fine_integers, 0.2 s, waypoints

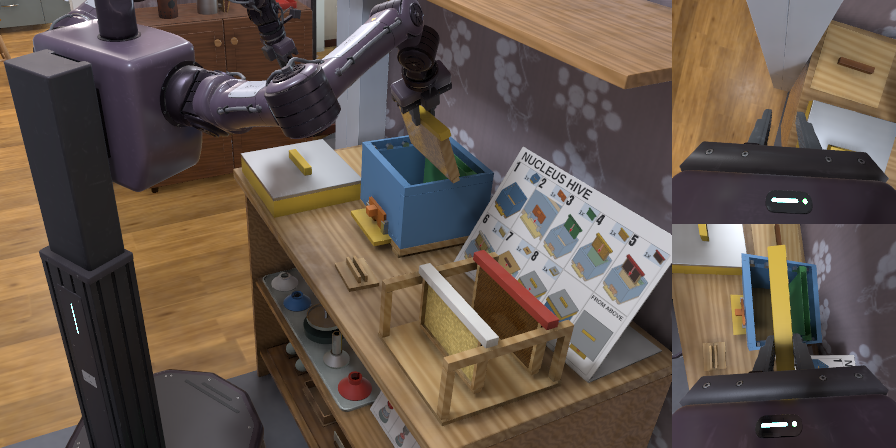R 420 -475 345, 52 17 -84, 77 -53 37, 24. L 688 91 236, 38 -14 -92, -34 -94 0, 34. Base. Camera -763 -1086 900, 69 49 -53, 58 -82 1
41995,-47542,34548,25073,14603,8356,2367,68795,9073,23604,29630,-5180,6194,3382,0,0,0

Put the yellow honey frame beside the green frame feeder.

45791,-44256,34058,24666,14486,8680,35,68794,9073,23595,29632,-5186,6206,3382,-4,0,1
